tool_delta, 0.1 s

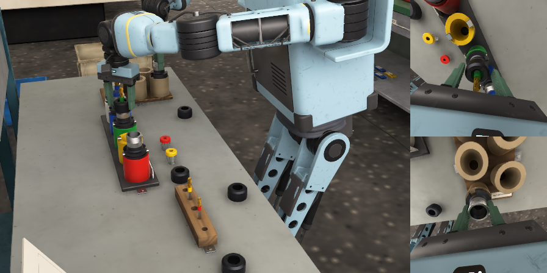R -169 601 1652, -1 100 0, -36 0 93, 40. L -243 576 1261, 0 100 0, -92 0 39, 60. Base. Camera 727, 0 48 88, 100 0 0

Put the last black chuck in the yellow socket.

R500500500500500500491 L500500500500499445500 B500500500
